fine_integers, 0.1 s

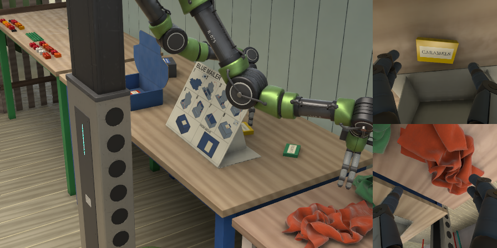R 399 -616 171, -9 11 -99, -76 -65 0, 117, tips 0 -68 146, 12 66 147, -12 67 146. L 545 58 68, -12 4 -99, -29 -96 0, 122, tips 0 70 145, 12 -69 147, -12 -69 147. Base. Camera -779 -1590 995, 49 77 -42, 85 -53 0
39884,-61633,17112,-27914,12847,1922,11741,0,-6806,14576,1152,6639,14667,-1151,6651,14638,54488,5848,6757,-30817,4501,1897,12199,0,7012,14528,1152,-6914,14651,-1152,-6881,14681,0,0,0

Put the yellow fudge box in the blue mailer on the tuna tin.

39940,-61678,17078,-27914,12845,1931,11723,0,-6800,14582,1151,6597,14645,-1151,6647,14619,54475,5786,6218,-30820,4499,1889,11968,0,6709,14531,1151,-6662,14653,-1152,-6679,14684,-8,13,0
